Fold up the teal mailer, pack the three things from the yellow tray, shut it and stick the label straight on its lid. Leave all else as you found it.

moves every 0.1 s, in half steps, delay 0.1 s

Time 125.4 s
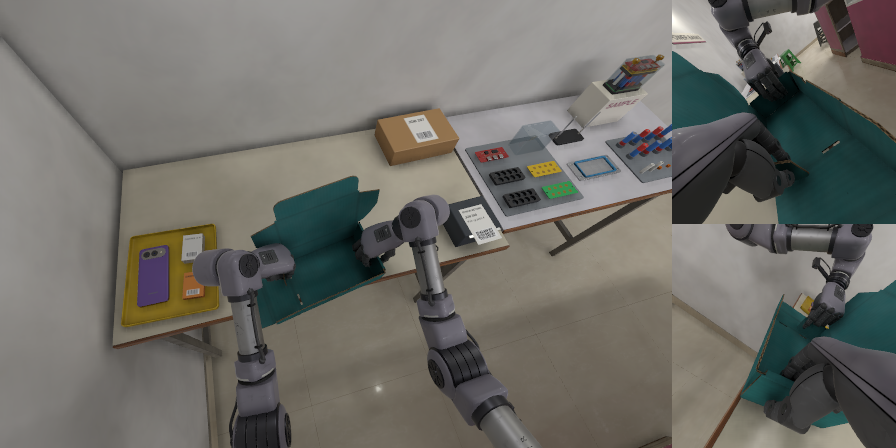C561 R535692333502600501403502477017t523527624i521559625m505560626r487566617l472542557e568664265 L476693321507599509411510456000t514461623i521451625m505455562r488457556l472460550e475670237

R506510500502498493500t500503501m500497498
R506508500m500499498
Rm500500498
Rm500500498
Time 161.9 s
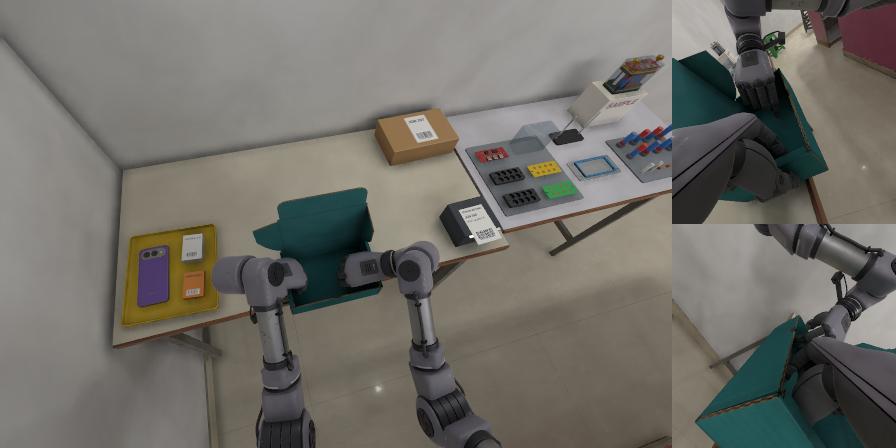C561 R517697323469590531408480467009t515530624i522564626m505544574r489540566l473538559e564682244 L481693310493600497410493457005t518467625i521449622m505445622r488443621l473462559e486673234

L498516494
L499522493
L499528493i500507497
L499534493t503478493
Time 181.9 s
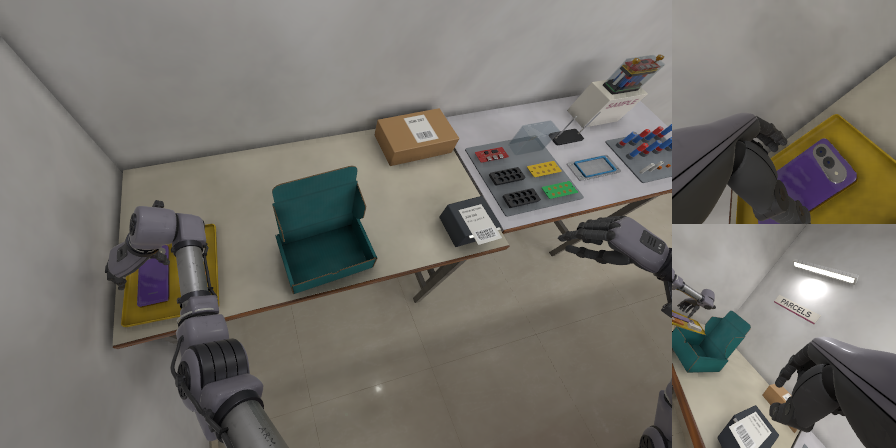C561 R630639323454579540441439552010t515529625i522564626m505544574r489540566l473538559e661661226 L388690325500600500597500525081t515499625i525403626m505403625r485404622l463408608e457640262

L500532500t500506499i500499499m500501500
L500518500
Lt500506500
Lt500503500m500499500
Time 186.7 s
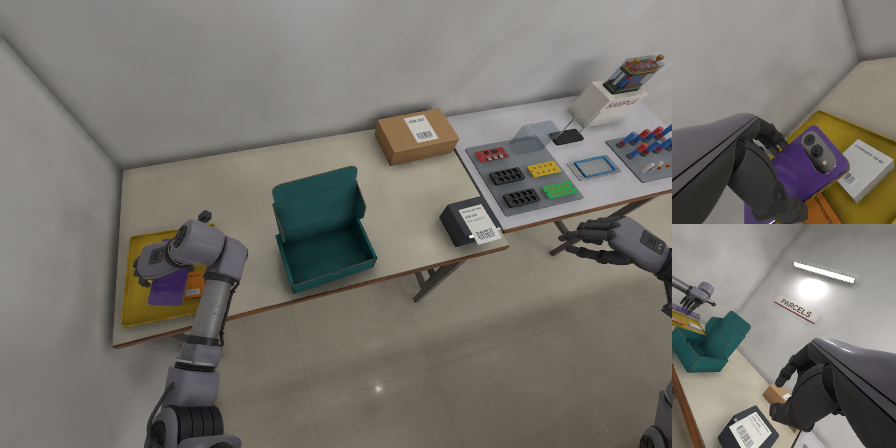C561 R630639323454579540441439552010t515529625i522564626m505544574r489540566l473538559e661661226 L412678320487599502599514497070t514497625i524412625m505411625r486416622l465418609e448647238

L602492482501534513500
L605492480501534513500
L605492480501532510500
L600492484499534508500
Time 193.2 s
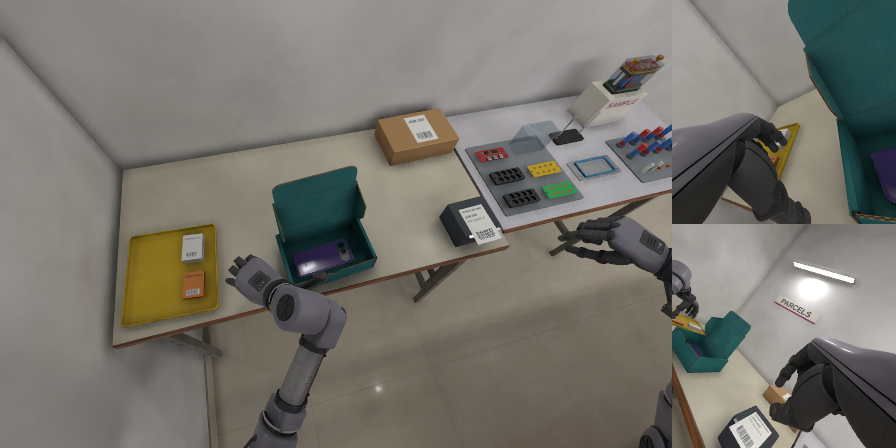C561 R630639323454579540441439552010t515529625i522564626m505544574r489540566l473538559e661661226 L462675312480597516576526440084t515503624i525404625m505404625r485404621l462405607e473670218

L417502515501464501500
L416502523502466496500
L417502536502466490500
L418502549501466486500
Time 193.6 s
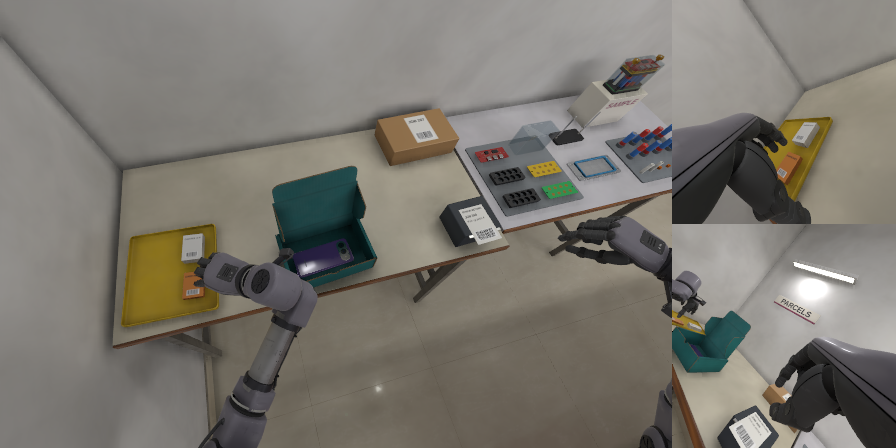C561 R630639323454579540441439552010t515529625i522564626m505544574r489540566l473538559e661661226 L443676316477597510590525464084t515503624i525404625m505404625r485404621l462405607e460661225

L424506559500468484500
L431510564497468484500
L435512565495466486500
L435512568495466486500
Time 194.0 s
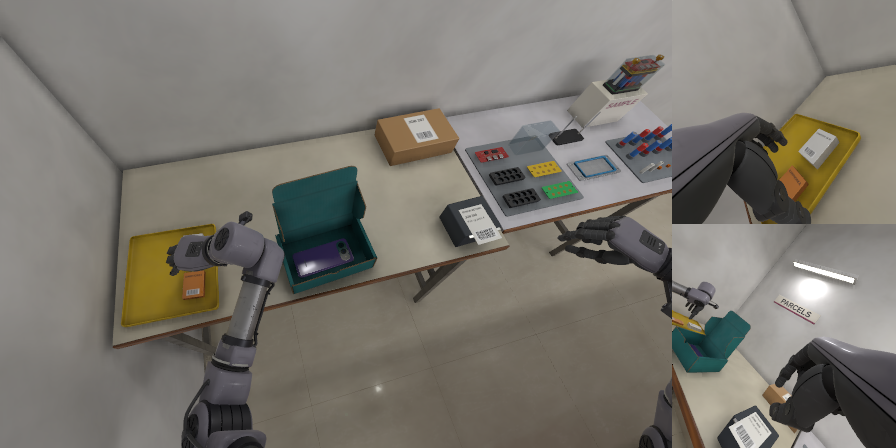C561 R630639323454579540441439552010t515529625i522564626m505544574r489540566l473538559e661661226 L426677327487599505598514488084t515503624i525404625m505404625r485404621l462405607e459655242

L441512566497470487500
L448510556498476489500
L460510546499482490500
L478506527499490496500
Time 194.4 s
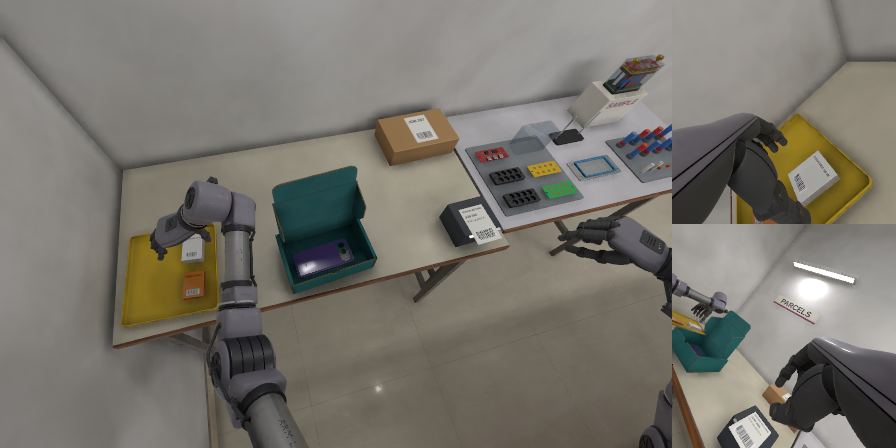C561 R630639323454579541441439552010t515529625i522564626m505544574r489540566l473538559e661661226 L413679340498600500599502512084t515503624i525404625m505404625r485404621l462405607e468645267

hold
hold
hold
L500500503501500501500
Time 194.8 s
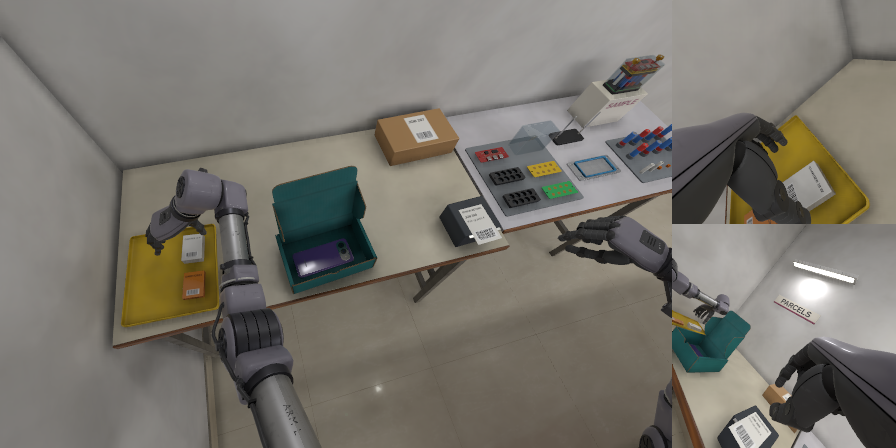C561 R630639323454579540441439552010t515529625i522564626m505544574r489540566l473538559e661661226 L410680343500600499599500516084t515503624i525404625m505404625r485404621l462405607e470639274

hold
L501516499t500497500i500504500m500504500r500505500l501503501
L500544494t500495500i499505500m500505500r501506500l501504502
L502562493i499505500m500505500r501506500l501502501
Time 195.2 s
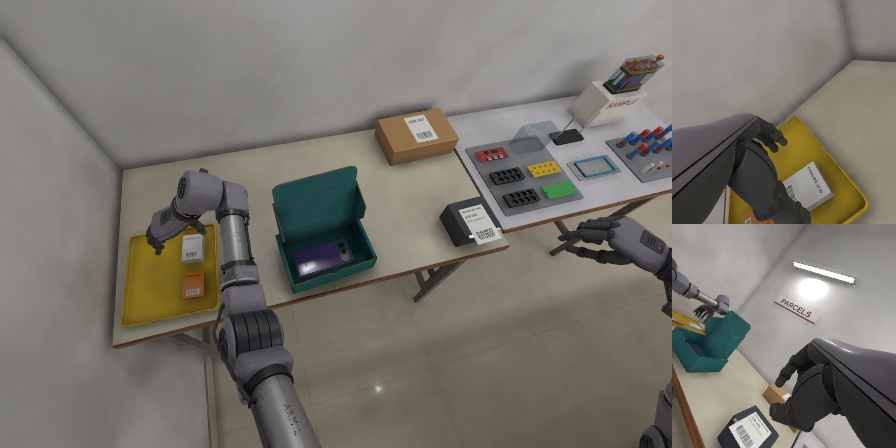C561 R630639323454579540441439552010t515529625i522564626m505544574r489540566l473538559e661661226 L410682344500600500599500516082t515502624i525405625m505405625r485405621l462406607e471639273

L500564494t500496500i500504500m500504500l501503501
L500552497t500496500m500501500l501503501
L500538500t500486500i499508500m500504500
L500524500t500499500i500501500m500501500
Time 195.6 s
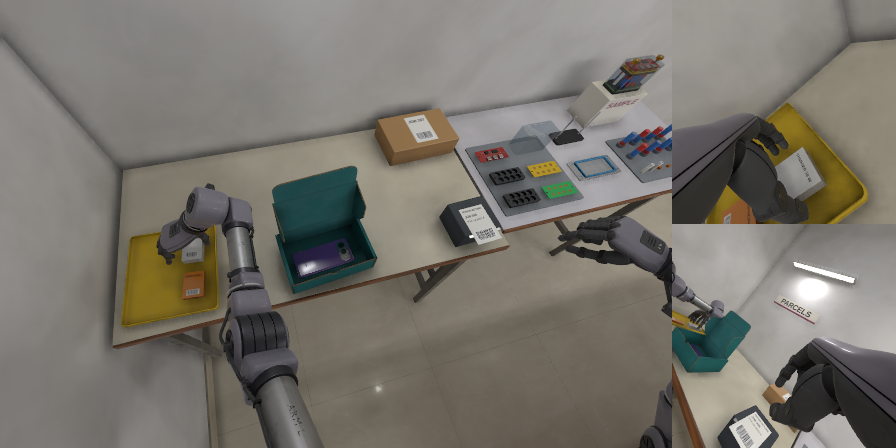C561 R630639323454579540441439552010t515529625i522564626m505544574r489540566l473538559e661661226 L410695342500600500599500516071t515496625i524411625m505410625r485411621l463410609e473641273

L500510500
hold
hold
hold
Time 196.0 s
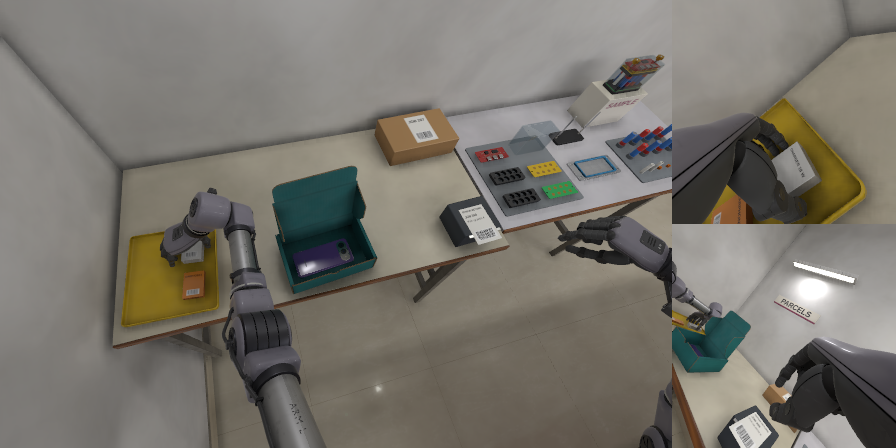C561 R630639323454579540441439552010t515529625i522564626m505544574r489540566l473538559e661661226 L410698342500600500599500516068t515495625i524412625m505411625r485411621l463411609e474641274

hold
Lt500499500i500502500m500502500r500502500l501503500
Lt500496500i499505500m500505500r501506500l501506500
Li499505500m500505500l501506500
Lt500496500i499505500m500505500r500505500l501505500
Lt500496500i500505500m500505500r500505500l501506500
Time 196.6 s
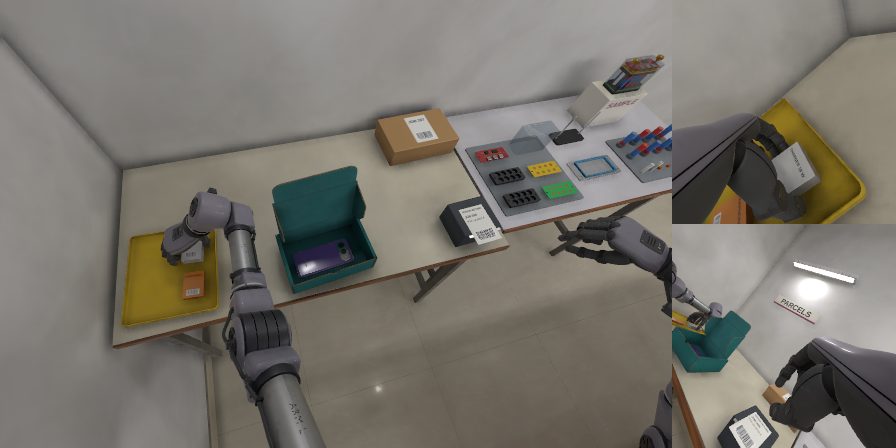C561 R630639323454579540441439552010t515529625i522564626m505544574r489540566l473538559e661661226 L410698342500600500599500516060t515492625i524417625m505416625r486416621l465418609e474641274

Lt500496500i500505500m500505500r500505500l501506500
Lt500496500i500505500m500505500r500505500l501505500
Lt500496500i500505500m500505500r500505500l501505500
Lt500501500i500501500m500505500r500505500l501505500
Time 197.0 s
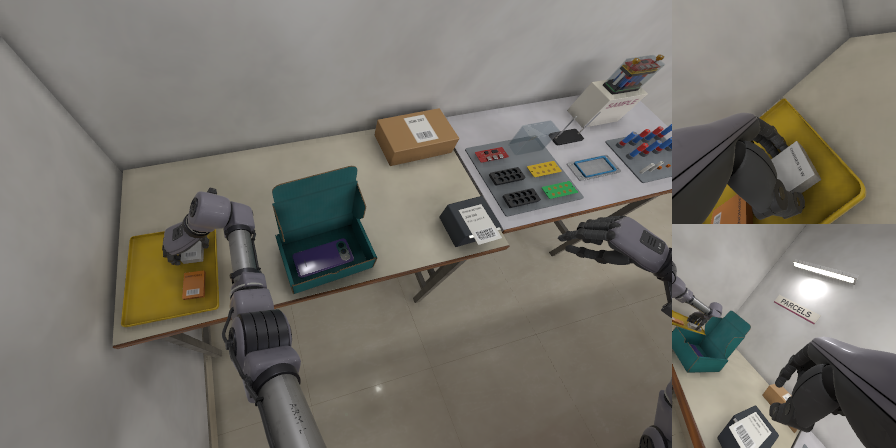C561 R630639323454579540441439552010t515529625i522564626m505544574r489540566l473538559e661661226 L410698342500600500599500516050t515488625i523423625m505422625r486422621l466425609e474641274

Lt500499500m500501500r500505500l501502500
Lt500493500i500502500r500499500
Lt500486498i500505499m500500499r500499500
L500498500t500485498i500506499m500503499r500502500
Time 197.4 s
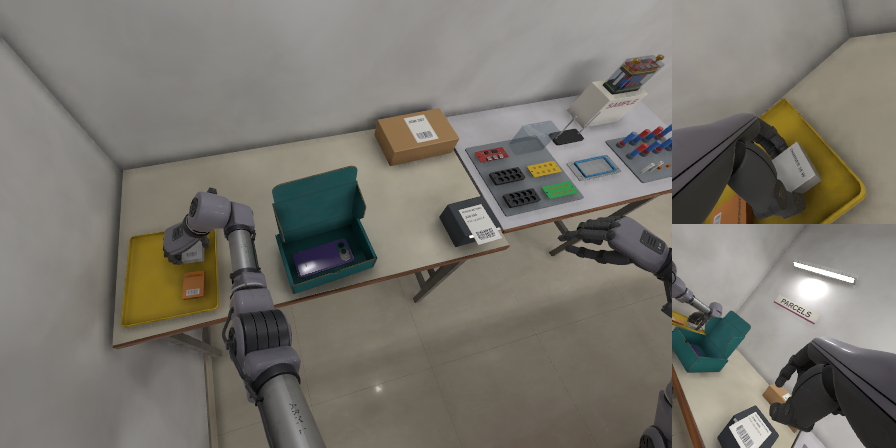C561 R630639323454579540441439552010t515529625i522564626m505544574r489540566l473538559e661661226 L410698342500600500599500516049t515488625i523424625m505423625r487424622l467428609e474641274

L500486500t501488499i499507499m500504499r500503500
L500468500t501488499i499509499m500506499l500502500
L500450500r500504499
L500438500t501487498
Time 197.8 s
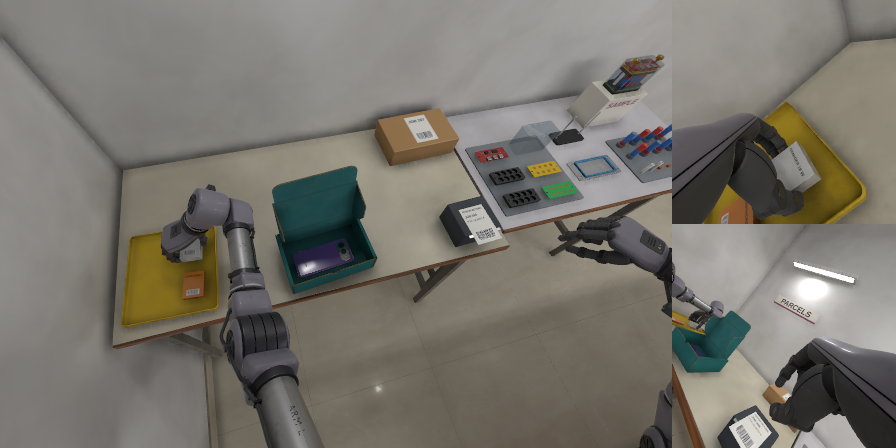C561 R630639323454579540441439552010t515529625i522564626m505544574r489540566l473538559e661661226 L410693342500600500599500516047t515486624i523424625m505424625r487424622l467429609e473642273

L500436500t501486498i499507499
L500446500
L500468500
hold
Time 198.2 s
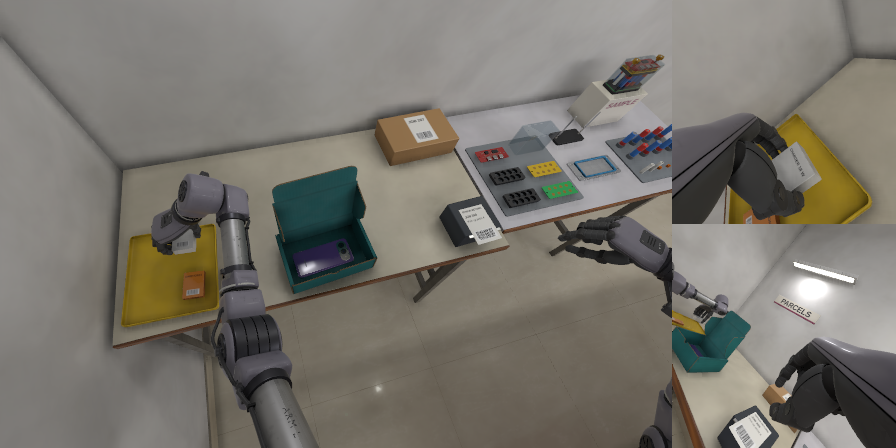C561 R630639323454579540441439552010t515529625i522564626m505544574r489540566l473538559e661661226 L410680342499600500599501516047t515487624i523425625m505425625r487425621l467430609e470641272

hold
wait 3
L501500501
hold
hold
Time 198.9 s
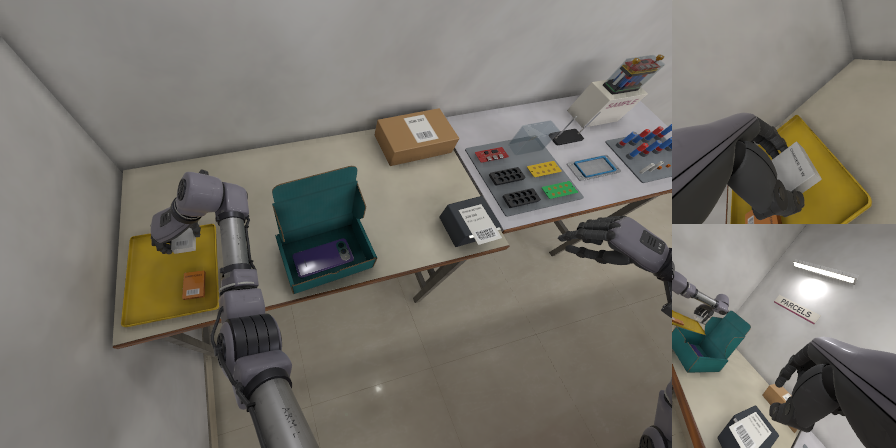C561 R630639323454579540441439552010t515529625i522564626m505544574r489540566l473538559e661661226 L410680343500600500599500516047t515487624i523425625m505425625r487425621l467430609e470640272

hold
L521496481502510506500
L542494460504522510500
L557496441503528513500
L562492437503530513500
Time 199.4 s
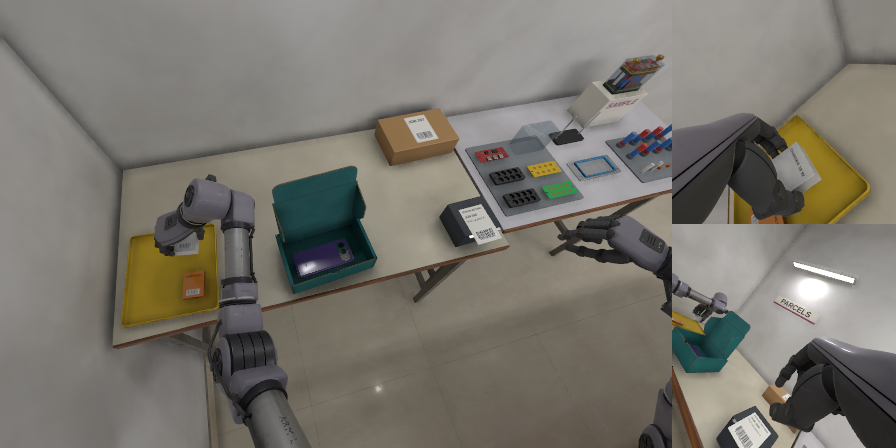C561 R630639324454579540441439552010t515529625i522564626m505544574r489540566l473538559e661661227 L415679339495600502600504509047t515487624i523425625m505425625r487425621l467430609e467648263

L563490439503532513500
L568490438502534514500
L570490438500534516500
L573492444500532516500
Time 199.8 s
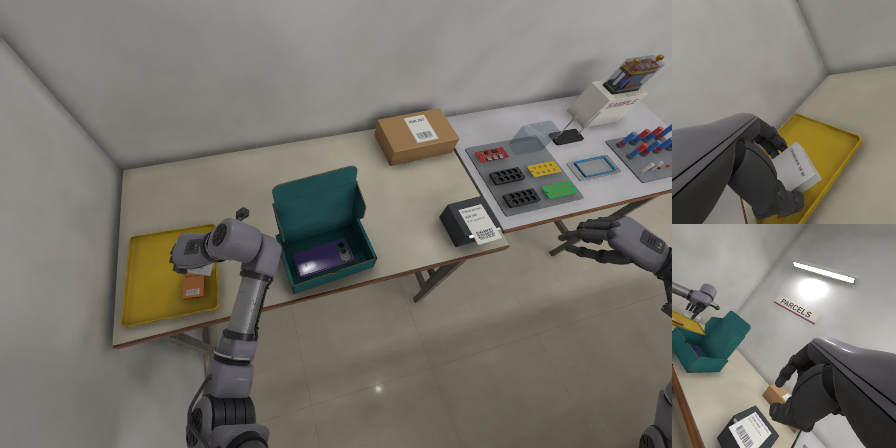C561 R630639323454579540441439552010t515529625i522564626m505544574r489540566l473538559e661661227 L428677326485599507598516485047t515487624i523425625m505425625r487425621l467430609e458656239

L577492454499532514500
L579494462498530513500
L579496475497532505500
L583496485497534500500
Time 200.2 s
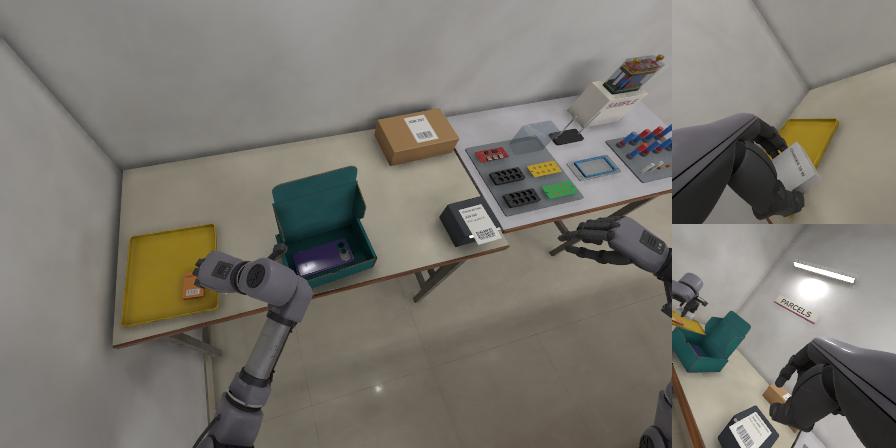C561 R630639323454579540441439552010t515529625i522564626m505544574r489540566l473538559e661661226 L445675315475596511589527462047t515487624i523425625m505425625r487425621l467430609e462663225

L581496489499536499500
L580498491497536497500
L580498494496536496500
L581496501497534497500
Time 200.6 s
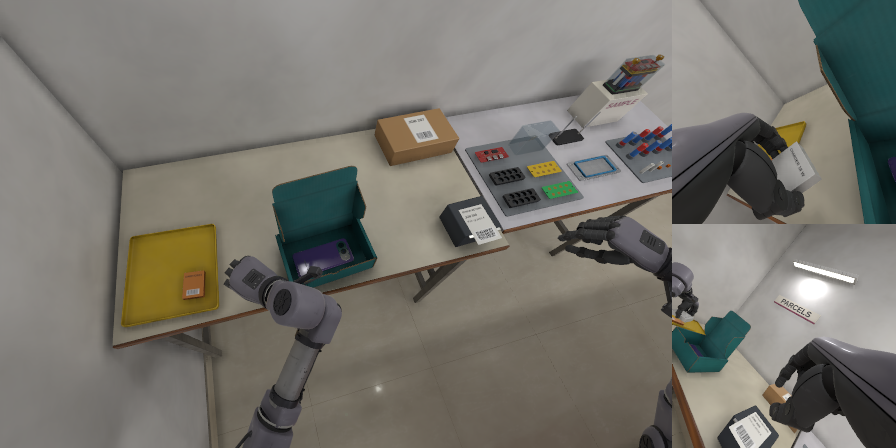C561 R630639323454579540441439552010t515529625i522564626m505544574r489540566l473538559e661661226 L463675313479597515575526439047t515487624i523425625m505425625r487425621l467430609e474671219

L581498514496534496500
L582500529493534493500
L584500541492534494500
L582502548492532494500
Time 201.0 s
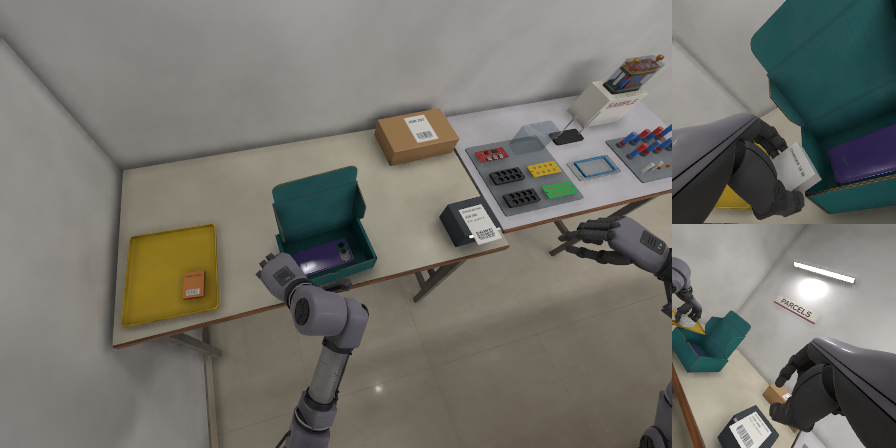C561 R630639323454579540441439552010t515529625i522564626m505544574r489540566l473538559e661661226 L481674316487598516558521421047t515487624i523425625m505425625r487425621l467430609e493677221

L577504554491526492500
L569504559488520492500
L561502560488514495500
L558504563488510495500
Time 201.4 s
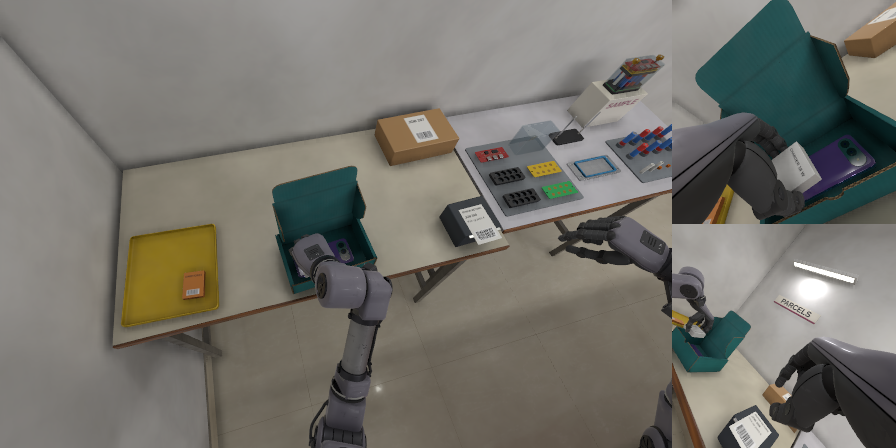C561 R630639323454579540441439552010t515529625i522564626m505544574r489540566l473538559e661661226 L498675327495599510541512410047t515487624i523425625m505425625r487425621l467430609e511676234

L557510562489508494500
L552516556489508494500
L532540536492506497500
L515562516
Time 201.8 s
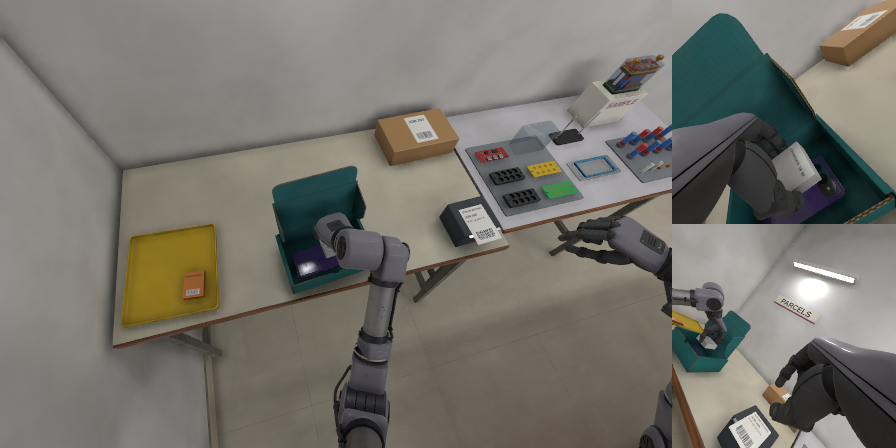C561 R630639323454579540441439552010t515529625i522564626m505544574r489540566l473538559e661661226 L511678340499600501535501406047t515487624i523425625m505425625r487425621l467430609e522671248

L504568502
L500560497
L499544501
L499530501
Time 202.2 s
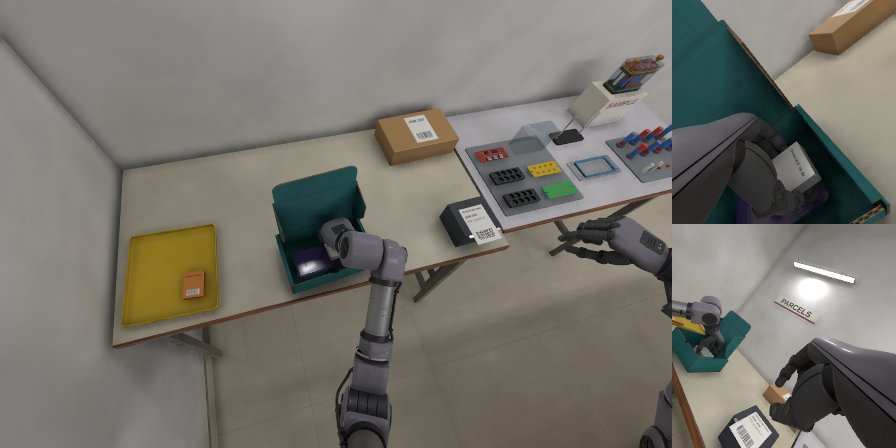C561 R630639323454579540441439552010t515529625i522564626m505544574r489540566l473538559e661661226 L513691342500600499534500406047t515487624i523425625m505425625r487425621l467430609e522672244

L500518500
hold
hold
Lt500489499i500505499m500503500r500502500
